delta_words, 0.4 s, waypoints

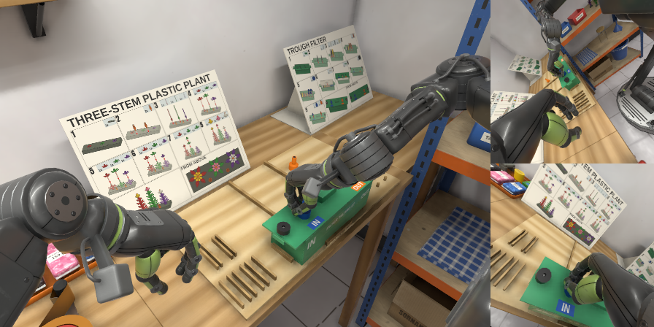R 116 505 513, 0 100 1, -62 -1 79, 0, tips 26 50 118, 20 56 124, 4 61 125, -13 55 122, -28 57 110. L -102 413 284, 1 100 0, -73 0 -68, 20, tips 15 -30 124, 24 -64 126, 6 -65 126, -10 -40 66, -21 -39 60. Base. Camera 614, 0 60 80, 100 0 0

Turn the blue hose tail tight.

R left 13 up 9 near 3 tipaway 0t490491504i501499500m500496500r500501500l500501500 L right 1 away 1 tipaway 0 close 1t500500500i500501500m500500500r500500500l500500500 B500500500
